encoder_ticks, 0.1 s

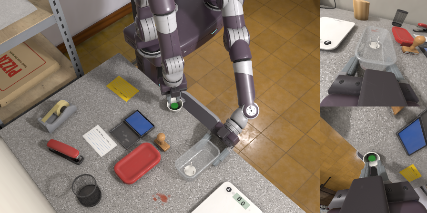R joints 22 1 29 129 1 26 6, 264 -270 89, -9 5 -99, -49 -87 0, 23. L joints -34 77 33 16 92 51 -120, 500 -321 18, -1 -94 -34, -100 1 0, 77. Torso joints 762. Camera 912 -818 1233, -46 35 -82, 66 75 -6
2299,2058,2383,3517,2062,2347,2115,23,1659,2919,2428,2225,3093,2631,681,77,762

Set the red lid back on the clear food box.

2352,2032,2348,3506,2028,2389,2157,22,1659,2921,2425,2225,3092,2631,683,67,762
